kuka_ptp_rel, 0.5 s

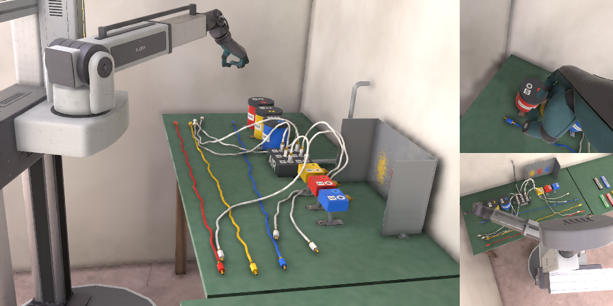R joints -68 94 204 -21 -64 64, 383 724 1045, -12 24 -96, 97 23 -6, 8, tips 18 28 104, 18 67 105, 6 36 86, -8 32 78, -18 32 70. Torso joints 696. Base. Camera 611 -1306 1518, -10 92 -38, 99 13 5

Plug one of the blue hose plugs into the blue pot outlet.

PTP_REL {A1 0.12, A2 -5.94, A3 -0.2, A4 -1.13, A5 5.55, A6 2.38}
GRIP(8.7)
